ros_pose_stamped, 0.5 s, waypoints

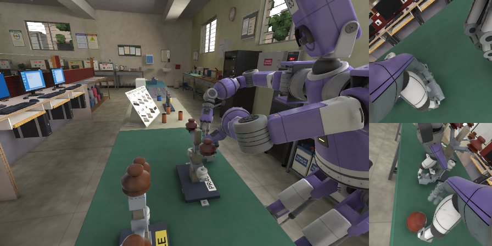R 423 -304 83, 0 0 -100, 31 95 0, 66, tips 15 6 125, 24 87 125, 7 88 125, -10 41 65. L 431 -144 34, 0 0 -100, -97 -25 0, 28, tips 16 -24 124, 23 -67 125, 7 -67 125, -10 -41 63. Base. Camera 557 574 456, -1 -94 -34, -100 0 2
right_pose: {position: {x: 0.4229, y: -0.3040, z: 0.0828}, orientation: {x: 0.155, y: 0.988, z: 0.001, w: 0.002}}
right_gripper: {position: 0.0662}
right_thumb: {thumb_x: 0.0152, thumb_y: 0.0063, thumb_z: 0.1246}
right_index: {index_x: 0.0237, index_y: 0.0873, index_z: 0.1252}
right_middle: {middle_x: 0.0065, middle_y: 0.0875, middle_z: 0.1250}
right_ring: {ring_x: -0.0103, ring_y: 0.0406, ring_z: 0.0655}
left_pose: {position: {x: 0.4307, y: -0.1442, z: 0.0337}, orientation: {x: 0.790, y: -0.613, z: 0.001, w: 0.001}}
left_gripper: {position: 0.0282}
left_thumb: {thumb_x: 0.0157, thumb_y: -0.0238, thumb_z: 0.1243}
left_index: {index_x: 0.0233, index_y: -0.0672, index_z: 0.1251}
left_middle: {middle_x: 0.0066, middle_y: -0.0666, middle_z: 0.1253}
left_ring: {ring_x: -0.0098, ring_y: -0.0405, ring_z: 0.0632}
base: {forward: 0.0000, left: 0.0000, turn_left: 0.000}

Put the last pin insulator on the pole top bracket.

right_pose: {position: {x: 0.4232, y: -0.3038, z: 0.0828}, orientation: {x: 0.163, y: 0.987, z: 0.000, w: 0.002}}
right_gripper: {position: 0.0666}
right_thumb: {thumb_x: 0.0153, thumb_y: 0.0060, thumb_z: 0.1246}
right_index: {index_x: 0.0237, index_y: 0.0878, index_z: 0.1252}
right_middle: {middle_x: 0.0065, middle_y: 0.0877, middle_z: 0.1250}
right_ring: {ring_x: -0.0103, ring_y: 0.0406, ring_z: 0.0656}
left_pose: {position: {x: 0.4307, y: -0.1442, z: 0.1037}, orientation: {x: 0.687, y: -0.727, z: 0.001, w: 0.001}}
left_gripper: {position: 0.0137}
left_thumb: {thumb_x: 0.0171, thumb_y: -0.0411, thumb_z: 0.1194}
left_index: {index_x: 0.0226, index_y: -0.0601, index_z: 0.1234}
left_middle: {middle_x: 0.0056, middle_y: -0.0566, middle_z: 0.1223}
left_ring: {ring_x: -0.0098, ring_y: -0.0406, ring_z: 0.0584}
base: {forward: -0.0001, left: 0.0002, turn_left: 0.000}
